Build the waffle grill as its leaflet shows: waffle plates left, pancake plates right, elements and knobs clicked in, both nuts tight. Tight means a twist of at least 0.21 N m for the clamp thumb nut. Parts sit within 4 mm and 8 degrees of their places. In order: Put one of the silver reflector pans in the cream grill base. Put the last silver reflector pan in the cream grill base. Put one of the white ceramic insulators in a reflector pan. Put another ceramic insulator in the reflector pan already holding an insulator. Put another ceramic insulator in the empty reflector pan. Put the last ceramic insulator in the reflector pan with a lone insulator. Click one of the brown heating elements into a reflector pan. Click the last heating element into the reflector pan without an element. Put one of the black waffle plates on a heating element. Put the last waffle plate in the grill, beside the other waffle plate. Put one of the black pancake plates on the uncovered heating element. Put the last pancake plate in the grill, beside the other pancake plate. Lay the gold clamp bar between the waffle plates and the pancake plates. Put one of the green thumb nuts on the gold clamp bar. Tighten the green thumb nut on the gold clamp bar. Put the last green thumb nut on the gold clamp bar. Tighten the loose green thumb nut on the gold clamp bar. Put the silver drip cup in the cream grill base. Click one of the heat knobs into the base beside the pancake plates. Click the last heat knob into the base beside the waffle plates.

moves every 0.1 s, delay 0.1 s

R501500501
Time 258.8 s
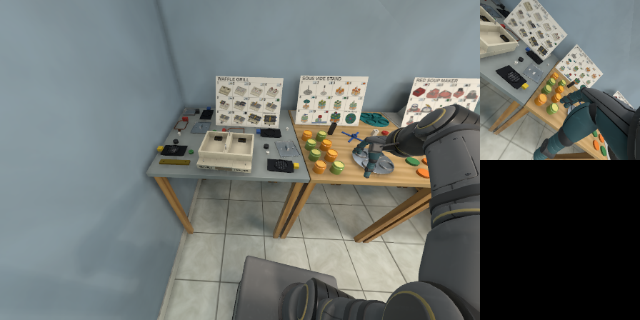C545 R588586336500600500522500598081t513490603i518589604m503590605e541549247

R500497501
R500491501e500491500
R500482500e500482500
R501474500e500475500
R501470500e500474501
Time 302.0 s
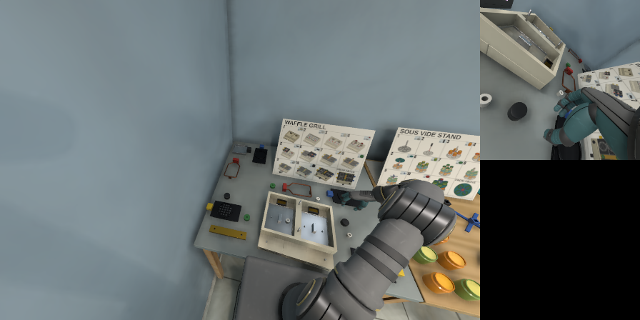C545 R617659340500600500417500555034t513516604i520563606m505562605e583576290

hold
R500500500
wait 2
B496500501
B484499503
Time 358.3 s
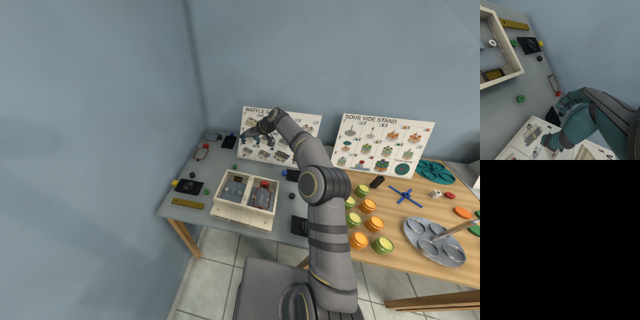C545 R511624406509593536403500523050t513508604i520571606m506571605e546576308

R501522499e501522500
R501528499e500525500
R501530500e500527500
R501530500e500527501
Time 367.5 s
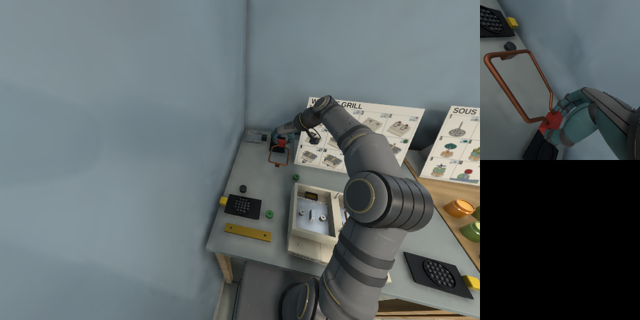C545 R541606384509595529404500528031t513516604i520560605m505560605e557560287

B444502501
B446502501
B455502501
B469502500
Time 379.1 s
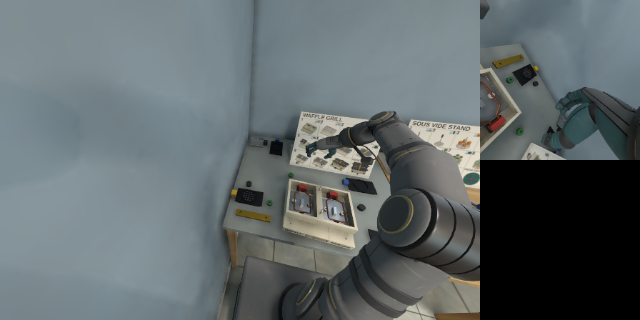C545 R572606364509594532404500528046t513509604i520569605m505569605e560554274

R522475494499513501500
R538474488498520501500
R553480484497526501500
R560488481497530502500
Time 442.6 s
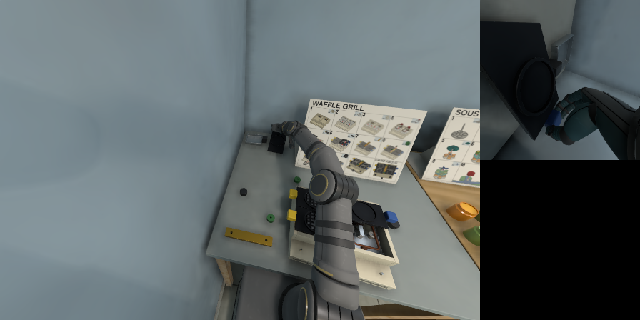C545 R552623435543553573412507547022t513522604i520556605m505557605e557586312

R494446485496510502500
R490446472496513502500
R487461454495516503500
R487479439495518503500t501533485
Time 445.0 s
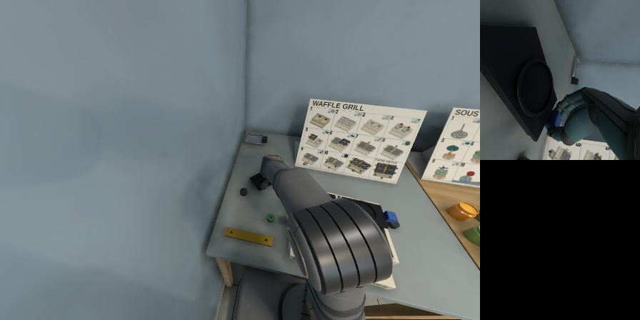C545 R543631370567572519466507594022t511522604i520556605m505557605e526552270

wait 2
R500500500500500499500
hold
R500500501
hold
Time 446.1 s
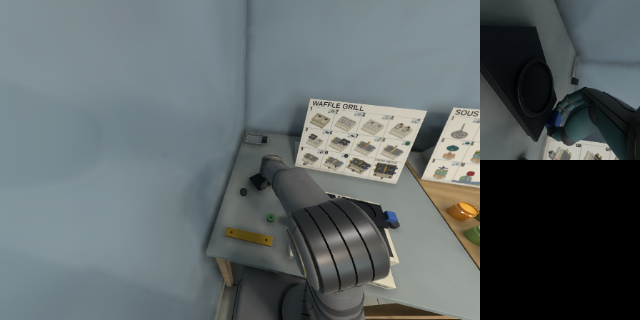C545 R542631370565573519465506594022t511522604i520556605m505558605e526553270

R501513499
R500509500
hold
R501501500
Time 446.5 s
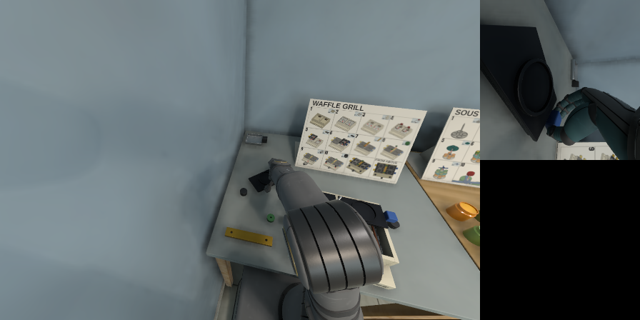C545 R542636370554581524463498593022t511522604i520556605m505557605e524553270

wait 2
R501500500500500500500t503526490i498487495m500486494
Rt501509498i499495499m500495499
Rt500499500i500501500m500501500
Rt500499500
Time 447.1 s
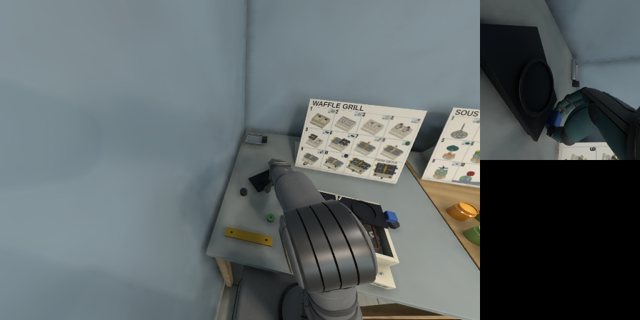C545 R542636370554581524463497593024t511521604i519557605m505558606e523553270

Rt500499500i500501500m500502500
Rt500498500i500502500m500502500
Rt501494500i500506500m500505500
Rt501491500i500510500m500507499
Rt501493500i500507500m500505499
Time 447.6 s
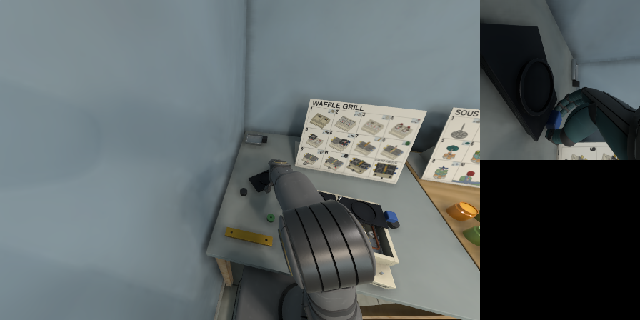C545 R542636370554581524463498593033t511516604i520562605m505563606e523553270

Rt501497500i500503500
R501498500
R501492500
R501484502
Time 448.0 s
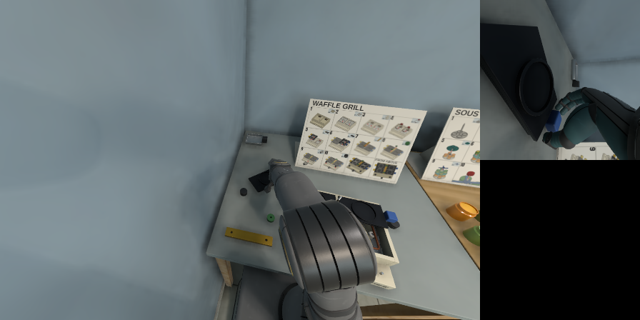C545 R542636370554581524463498593042t512512604i520567605m505567605e523553270

R502474507
R504470515
R508473530
R510481542
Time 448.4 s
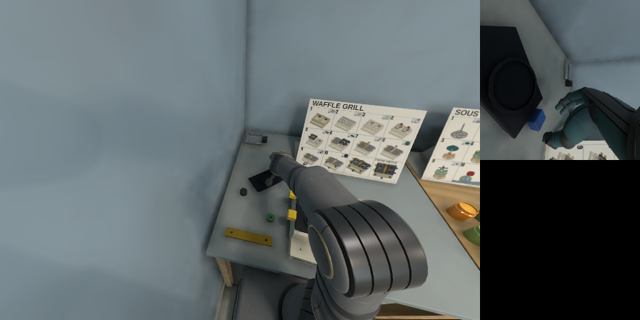C545 R543629372554581524463497593042t512512604i520567605m505567605e532551269

R511490546
R510495541
R507498526
R504499513
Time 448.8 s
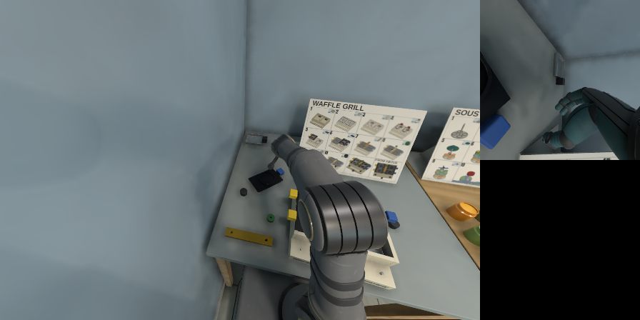C545 R546623388554581523463498593042t512512604i520567605m505567605e532554279

R501499503
hold
hold
B499500500
B491500500
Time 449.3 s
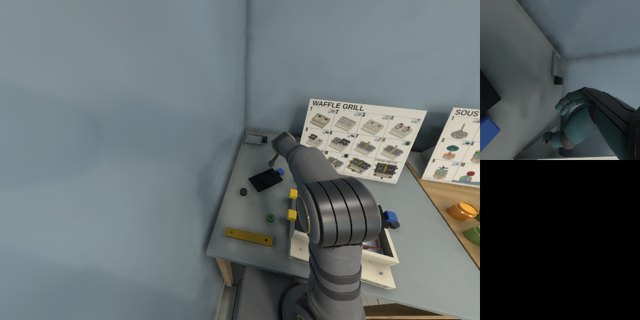C545 R547623389554581524463497593042t512512604i520567605m505567605e532555282

B477500500
B461500500
B449500500
B443500500
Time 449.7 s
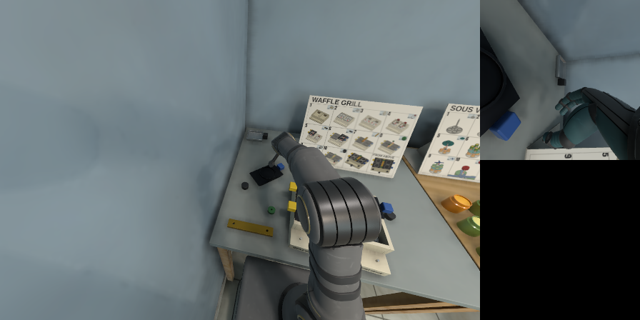C545 R547623389554581524463498593042t512512604i520567605m505567605e533555284

B444500500
B451500500
B464500500
B481500500
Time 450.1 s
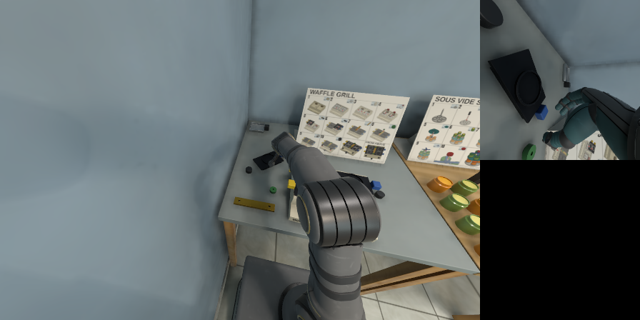C544 R547623390554581524463497593042t512512604i520567605m505567605e533555285

hold
hold
hold
hold
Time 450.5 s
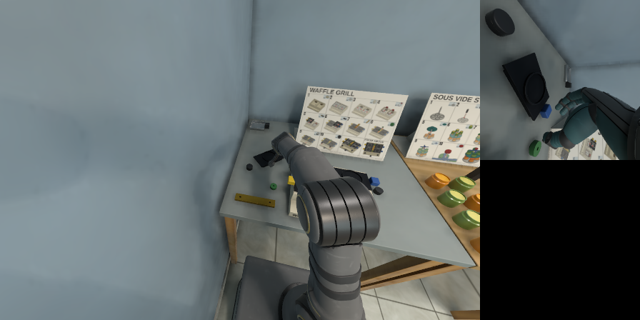C545 R547623389554581524463497593042t512512604i520567605m505567605e532555282

R501499500
R501495500e500495500
R501488500e500488500
R501480500e500480500
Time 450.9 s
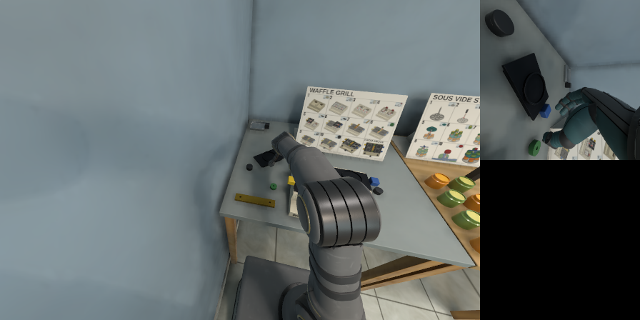C545 R547623389554581524463497593042t512512604i520567605m505567605e532556282

R501473500e501475500
R501468500e502473499
R501469500e501473499
R501471500e501474499
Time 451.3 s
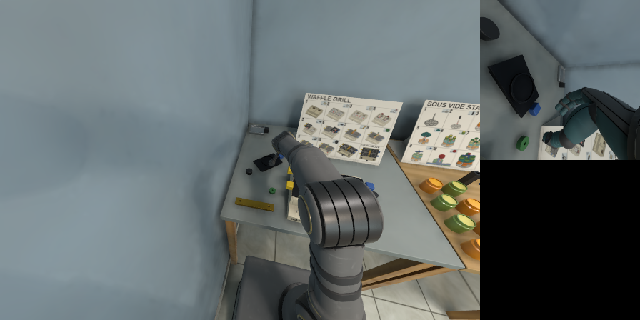C545 R547622389554581524463497593042t512512604i520567605m505567605e533556282

R500474500e500475500
R500474500e500475500
R500475500e500475501
R501475501e500475501
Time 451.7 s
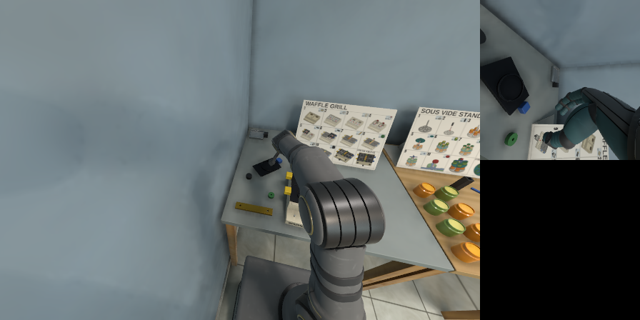C545 R547621389554581524463497593042t512512604i520567605m505567605e533556281

R501476500e500475501
R501475500e500475500
R501476500e499475500
R501479500e498476502
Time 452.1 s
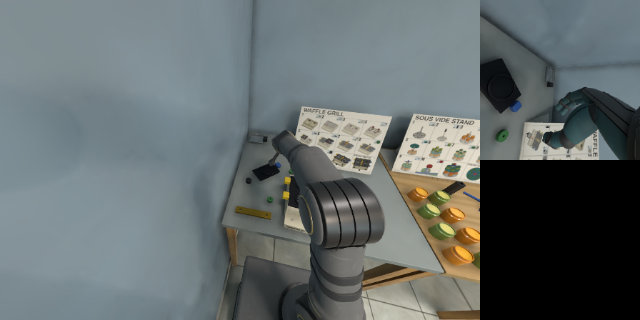C545 R547621389554581524463497593042t512512604i520567605m505567605e533556281

R501487500e497482502
R501494500e498490502
hold
hold
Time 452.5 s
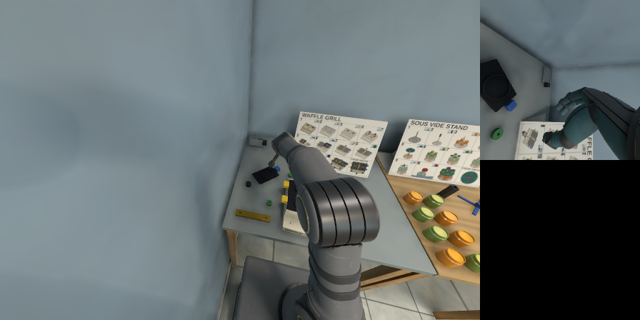C545 R547624389554581524463497593042t512512604i520567605m505567605e532555282

hold
R503490508499508503500
R506482517498517507500
R508484527497525511500
R509494531497528512500
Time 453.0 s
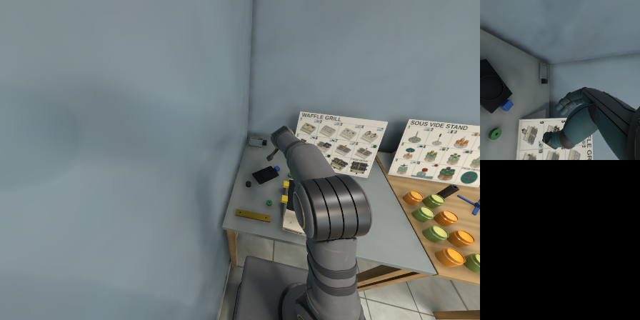C545 R548620393552584516474497597042t512512604i520567605m505567605e532556284

R509508528498529513500
R507518522500530513500
R506524515502530513500
R505526510503530512500
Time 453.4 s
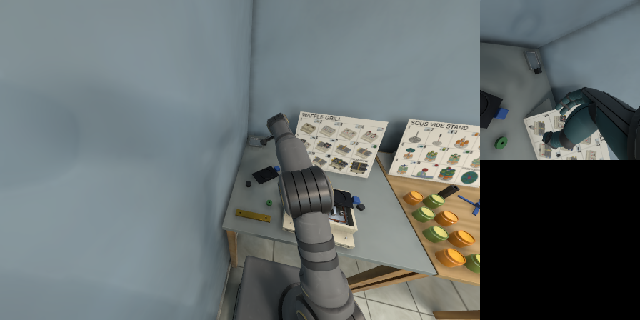C545 R550623401540591497511499599042t512512604i520567605m505567605e529566297

R504528506504529512500
R504528504505530512500
R503529502506530512500
R503529501506530512500
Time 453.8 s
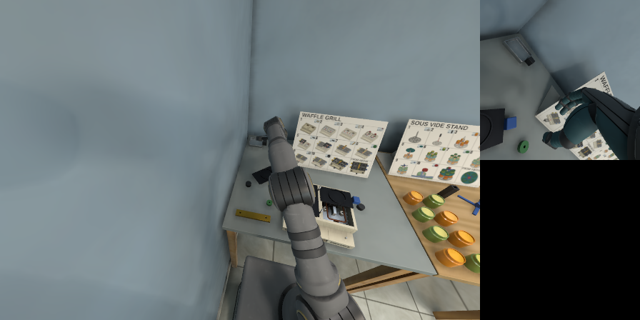C545 R551633403524597489546498589042t512512604i520567605m505567605e527576305

R503531500507529511500
R503533499509529510500
R503536499510529509500
R502537498509527508500
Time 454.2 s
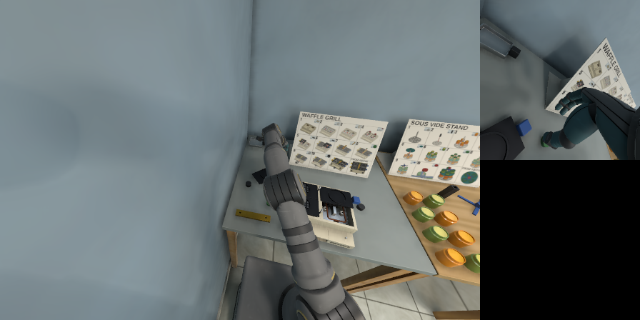C545 R551645403507599493575499567042t512512604i520567605m505567605e525583310

R501533499507519505500
R501526499504511503500
R501515500
R501507500
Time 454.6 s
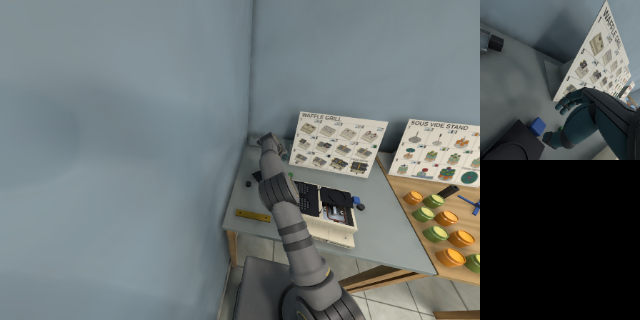C545 R551656403500600500587500548042t512512604i520567605m505567605e523590312

hold
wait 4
R501499499
hold
hold
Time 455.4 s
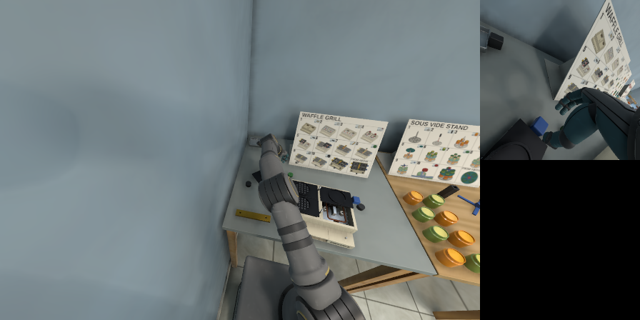C545 R551657403500600500588500548042t512512604i520567605m505567605e523591312

hold
R501511501500501500500
R501521502
R501526503
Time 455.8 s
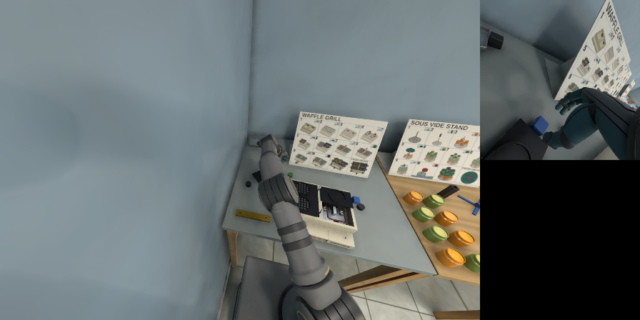C545 R551659404500600500588500548042t512512604i520567605m505567605e523591313

R501523502
R501518500
R501514499
R501508500
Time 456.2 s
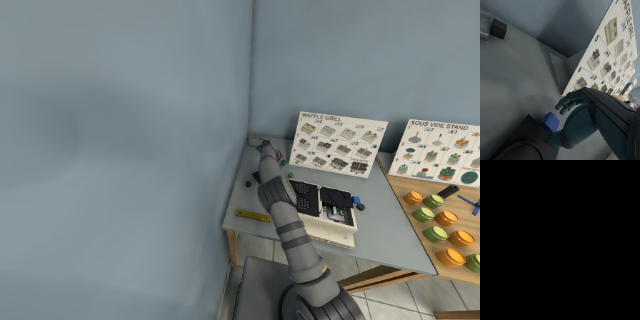C545 R551667404500600500588500547042t512512604i520567605m505567605e523596314

hold
R501500500
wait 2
Rt500506500i500496500m500496500
hold
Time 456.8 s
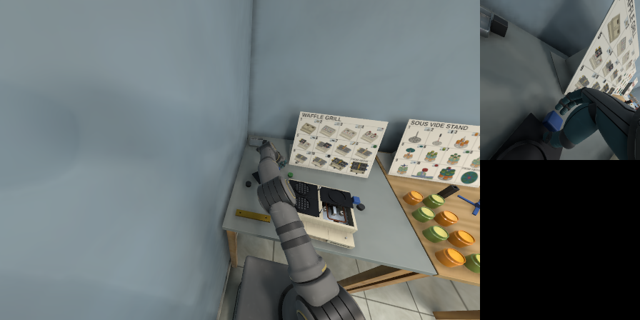C545 R551668404500600500588500548042t512512604i520567605m505567605e523597315

Ri500495500m500496500
Rt500504500i500496500m500496500
Rt500503500i500496500m500496500
Rt500503500i500496500m500496500
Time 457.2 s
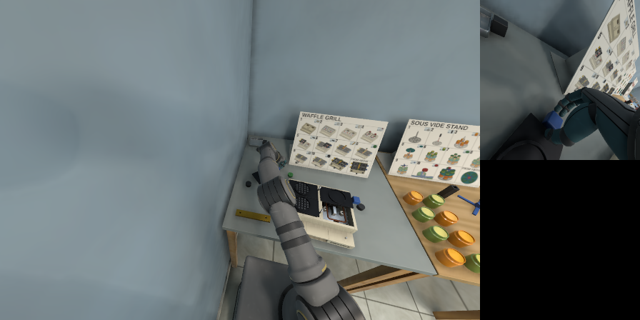C545 R551668404500600500588500548031t513518604i520561605m505562605e523597315

Rt500503500i500496500m500496500
Rt500503500i500496500m500496500
Rt500501500i500496500m500496500
Rt500499500i500501500m500496500
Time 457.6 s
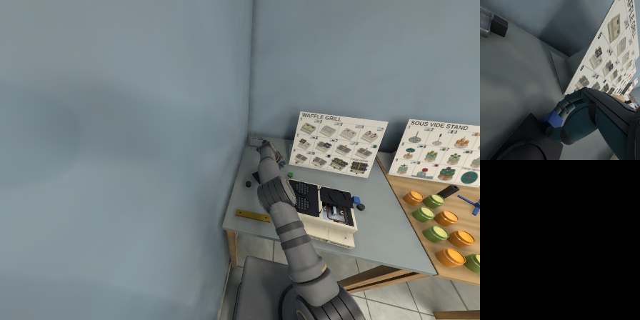C545 R551668404500600500588500548023t513520604i520556605m505556605e523597315

Rt500505499i500499499m500499499
Rt501515496i499494498m500495498
Rt502523492i499490497m500491496
Rt502523492i499489497m500490496
Rm499489496
hold
R501493500500501500500
R501483500
R501466500500503500500
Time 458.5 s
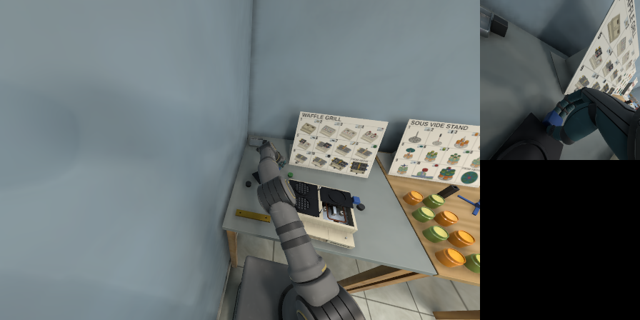C545 R551668404500600500588500547020t513523604i520555605m505555605e523597314

R501451499500505501500
R503436496499507502500
R507428492499509502500
R516428483499511502500
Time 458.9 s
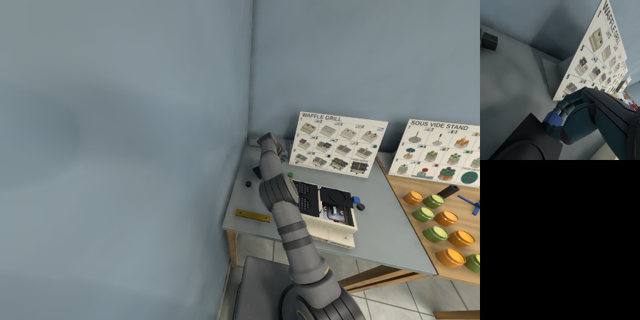C545 R551653404500600500590500543020t513522604i520555605m505555604e524591313

R526436470499513502500
R537452457499514502500
R544470447499514502500
R549487442499515503500
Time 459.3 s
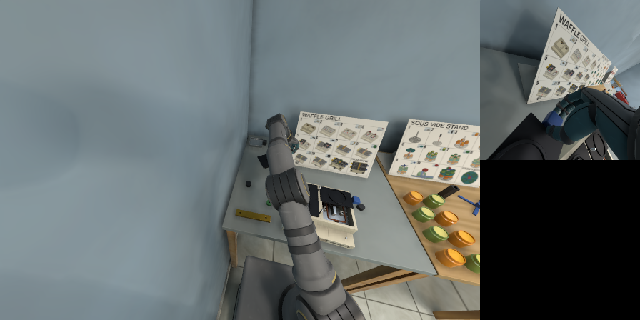C545 R558631395498600500596502529020t513522604i520555605m505555604e526579307

R552500439499516503500
R553507439499516503500
R552510439499516502500
R552510439499515502500
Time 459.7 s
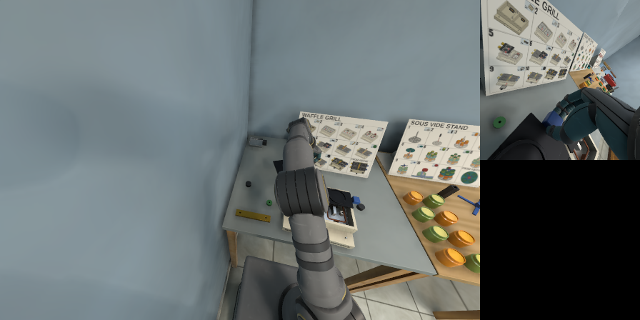C545 R575629375495600500599505511020t513522604i520555605m505555604e528565296

R552510439499515503500
R552511439499515503500
R552511439499514503500e513489486
R551511440499513502500e514491489
